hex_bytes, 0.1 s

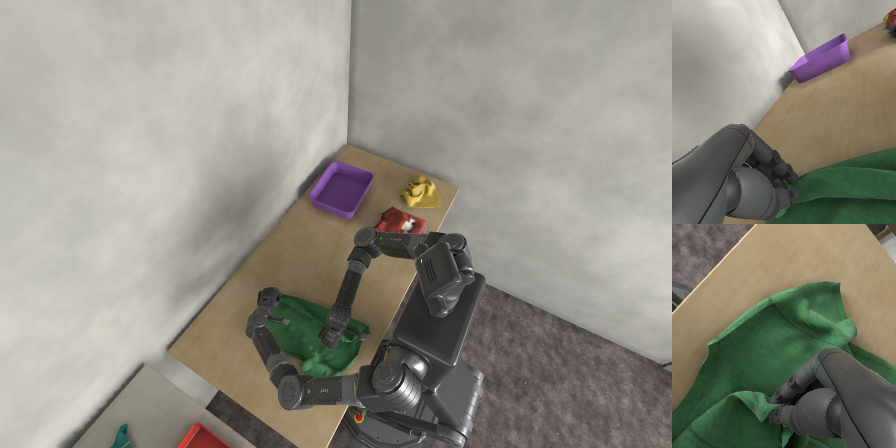R 8 1350 469, 19 86 47, -52 49 -70, 0, tips 16 41 126, 22 54 127, 3 50 126, -13 47 121, -28 49 110. L -239 1351 630, 16 91 39, 0 40 -92, 0, tips 15 -39 125, 22 -53 127, 4 -52 126, -12 -47 122, -27 -49 110. Base. Camera 1383, 0 80 60, 100 0 0

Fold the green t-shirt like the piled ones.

8037FE808800800800FFF8008008008008008008008008008008008008008008007FC7F4807800800800FFF800800800800800800800800800800800800800800800800800800
